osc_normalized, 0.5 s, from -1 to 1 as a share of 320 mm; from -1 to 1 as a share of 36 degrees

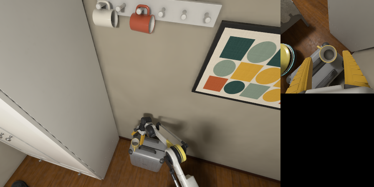R 739 45 671, -8 41 -91, 98 19 0, 100. Camera 271 281 2002, 55 -32 -77, -49 -87 1

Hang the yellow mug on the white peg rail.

[-0.004, 0.036, -0.125, 0.000, 0.000, 0.000, -0.80]
